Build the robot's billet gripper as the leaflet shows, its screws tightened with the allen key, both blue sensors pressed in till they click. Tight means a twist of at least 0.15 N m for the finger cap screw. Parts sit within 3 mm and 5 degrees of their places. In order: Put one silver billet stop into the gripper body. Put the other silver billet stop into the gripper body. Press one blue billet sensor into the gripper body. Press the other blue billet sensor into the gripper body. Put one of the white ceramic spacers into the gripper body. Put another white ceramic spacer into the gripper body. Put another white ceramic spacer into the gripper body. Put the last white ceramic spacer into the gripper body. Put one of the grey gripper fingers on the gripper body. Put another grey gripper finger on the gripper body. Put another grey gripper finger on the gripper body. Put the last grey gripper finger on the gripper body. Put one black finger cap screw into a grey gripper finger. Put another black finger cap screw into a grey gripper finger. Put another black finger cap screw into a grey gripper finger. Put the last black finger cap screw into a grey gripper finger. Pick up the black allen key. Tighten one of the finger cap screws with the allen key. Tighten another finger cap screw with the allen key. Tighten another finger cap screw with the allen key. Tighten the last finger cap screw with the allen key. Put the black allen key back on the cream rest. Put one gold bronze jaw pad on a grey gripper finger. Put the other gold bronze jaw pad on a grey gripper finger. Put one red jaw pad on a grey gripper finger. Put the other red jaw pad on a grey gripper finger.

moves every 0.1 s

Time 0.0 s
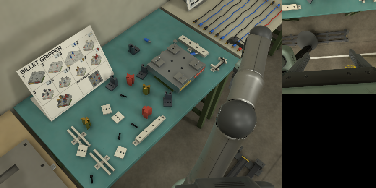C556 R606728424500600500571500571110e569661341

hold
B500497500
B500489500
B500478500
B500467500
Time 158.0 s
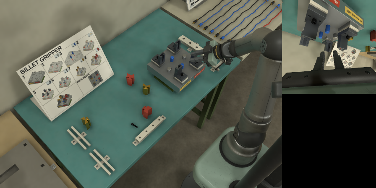C556 R566762483426561527485525404023e613661404

R472505475512480475500
R473507475510479476500
R473508476509478476500
R473508476508477476500
R473508476506476477500
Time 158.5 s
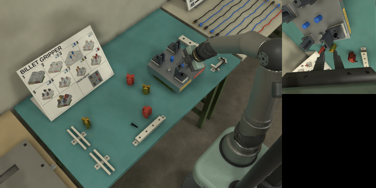C556 R551766469452586516539538416023e608658394

R473509475504475478500
R474510475502474479500
R475511475500473479500
R475511476499472480500
R474511476497472481500
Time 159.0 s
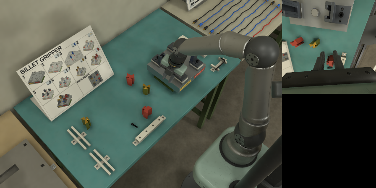C556 R537771455484599503586515451023e597661400

R475511476495472482500
R475512476493472483500
R475512476491472483500
R475512476489472484500
R475513476487473485500
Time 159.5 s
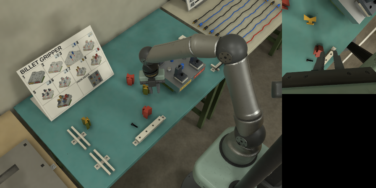C556 R523777441520598490598481503023e578671411

R475514476485474486500
R475514476483474487500e460537523
R476514477481475487500
R477515478480476488500
R476517477478477489500
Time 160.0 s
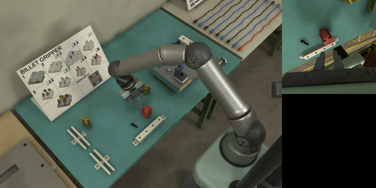C556 R509785428552583477576469557023e555692422

R477519478477479489500
R477524480479483491500
R479527481483487493500
R486524487490492496500
R493518493496497499500
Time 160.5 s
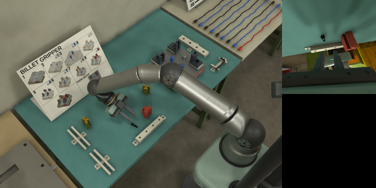C556 R498796419570564470552483584023e536720423

R498510498
R499505499499500500500
hold
R500500500
hold
hold
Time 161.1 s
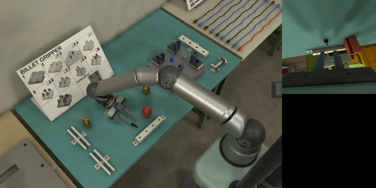C556 R497800418571563469550485585023e535723423

R500500500500500500504
hold
hold
hold
hold
R501504499501501500500
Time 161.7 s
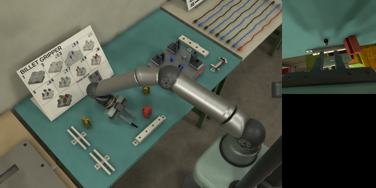C556 R497800418571563469550485585027e535723423

R502510499501502501500
R501515499
R500517500
R500515500
R501511500
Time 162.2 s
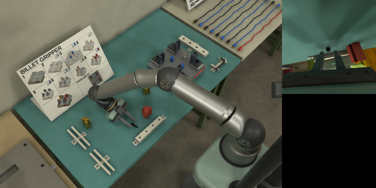C556 R498808417570564468552485584027e534726423

R500506500
hold
R500500500
hold
R500500500500500500473
hold
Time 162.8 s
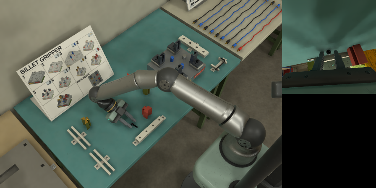C556 R498809417570564469552485584027e534727423

hold
hold
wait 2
R501491501
R503481505499500499500
R508472515
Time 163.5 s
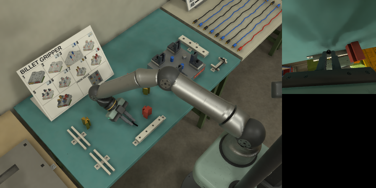C556 R498805418570564468552485584012e535724423

R513467526501501500500
R518463536503503501500e522472515
R520463541506505502500e526470515
R520467542514510503500e528465509
R519471540520515504500
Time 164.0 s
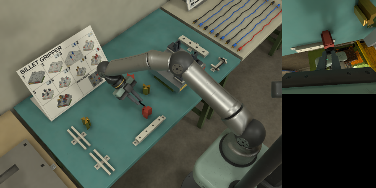C556 R508786437565569470560477577012e548708430

R515476534523519505500
R511482529523522506500
R509484526522524506500
R510485526521525505500
R510485526520526504500
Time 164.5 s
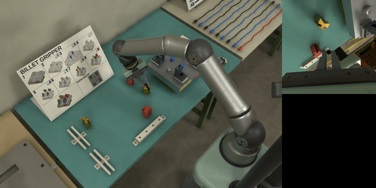C556 R514776454546586479587461530012e561690426

R510485525519527503500
R511485526518528502500
R512485527517528501500
R512485527515529501500
R513485527515529500500
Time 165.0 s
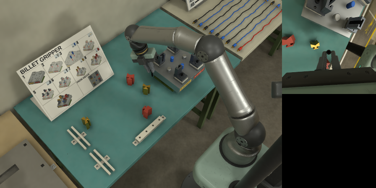C556 R521767469534593488588464468012e567683423

R514485528514529498500
R513486527513530497500
R514487528513530495500
R515487528513530494500
R516488528513530493500e495509510
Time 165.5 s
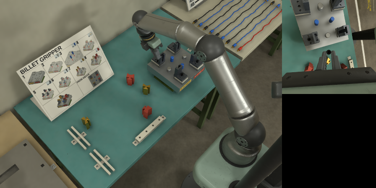C556 R528760484535593492551474418012e567683424

R517489528513529491500e493513513
R518490530513528490500
R518490533513527489500
R523491541512524488500
R527496549510520489500
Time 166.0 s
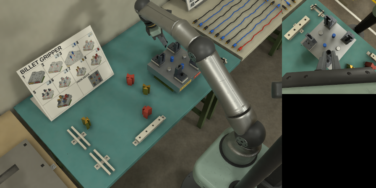C556 R539754503549587493498493400012e562695433

R527510550506513493500
R525524545503506496500
R517536531502502498500
R509541516
R503533506
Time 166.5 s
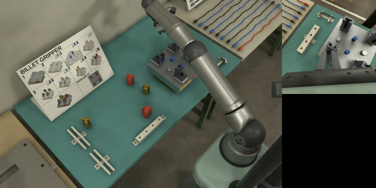C556 R550767522554584491484500401012e562716449

R500521502
R499511500
hold
R500501500
hold
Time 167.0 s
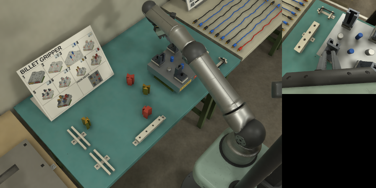C556 R550774523554584492485500401012e562717449

hold
hold
R500503499
R500506499499500501500
R500506499
R500506500
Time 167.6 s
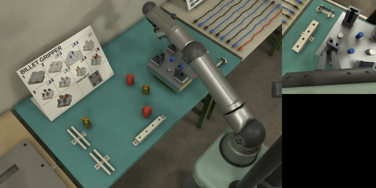C556 R550776523553584491485499401012e562717449

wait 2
R500500500
hold
R500501500
R500504500
R500508500
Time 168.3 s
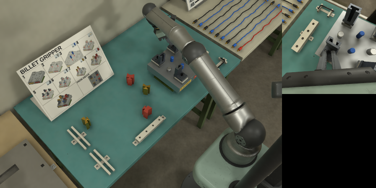C556 R550778523553584491485499401012e562717449

R500509500
R500508500
R500505500
hold
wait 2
R500500500500500500510
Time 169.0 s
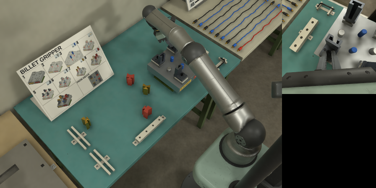C556 R550781523553584491485499401012e561718449

R500500500500500500507
hold
hold
hold
hold
R500491500
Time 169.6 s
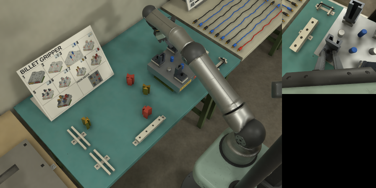C556 R550781523553584491485499401019e561718449

R500481500
R500471500
R504467500500499501500
R520472499498496506500
R538483497496492513500
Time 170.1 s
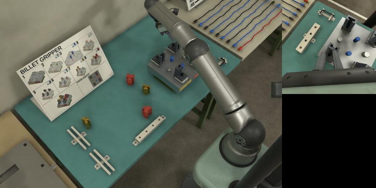C556 R553767523550586492488497401019e565709447

R549500496494487520500
R551515494493483525500e556450491
R551523494492482526500e560466498
R550525493491482526500
R548528493490483527500
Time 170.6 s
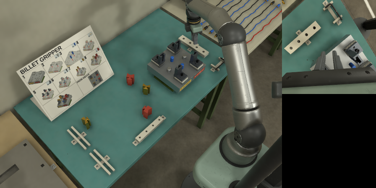C556 R581774520511599487522485404019e594687444

R547528493490483527500
R546528493490483527500
R544528493489483528500
R543528493489484528500
R541528492489486527500
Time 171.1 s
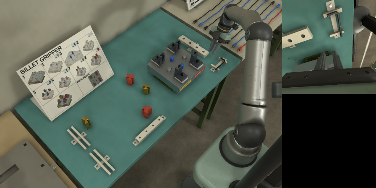C556 R606790516468588465558489420019e624698455

R537526493491488524500
R533525494493491520500
R523520496495495512500
R514514498
R506507499499499501500
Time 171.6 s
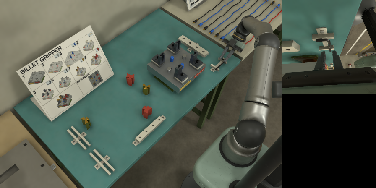C556 R621801513450571450571500429019e640718463

R503503499
R500502500
hold
R500500500
hold
R500501500
R499507500
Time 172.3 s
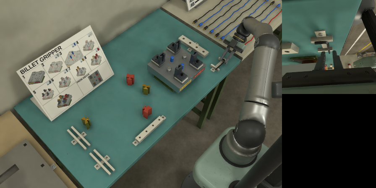C556 R622802513450570449571500430019e640719463

R499513499
R500515499
R500514500
R500509500
hold
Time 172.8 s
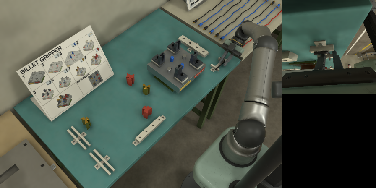C556 R621809513450570449571500430019e640723464

hold
hold
R500500500500500499481
hold
hold
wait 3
